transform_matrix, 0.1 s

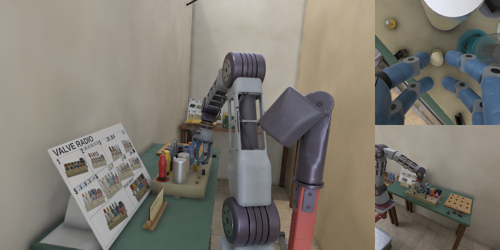R 509 -412 78, 15 19 -97, 79 -61 1, 17, tips 18 -16 147, 18 17 147, -18 13 147, -18 -13 147. Base. Camera 406 629 426, 15 -97 -18, -99 -16 4
matrix: 0.590 0.793 0.150 0.509 0.772 -0.609 0.185 -0.412 0.238 0.007 -0.971 0.078; gripper: 0.017; thumb: 0.018 -0.016 0.147; index: 0.018 0.017 0.147; middle: -0.018 0.013 0.147; ring: -0.018 -0.013 0.147
base: 0.000 0.000 0.000

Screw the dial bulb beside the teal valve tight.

matrix: 0.603 0.783 0.154 0.509 0.761 -0.622 0.183 -0.412 0.238 0.007 -0.971 0.079; gripper: 0.013; thumb: 0.018 -0.014 0.147; index: 0.018 0.015 0.146; middle: -0.018 0.010 0.146; ring: -0.018 -0.011 0.146
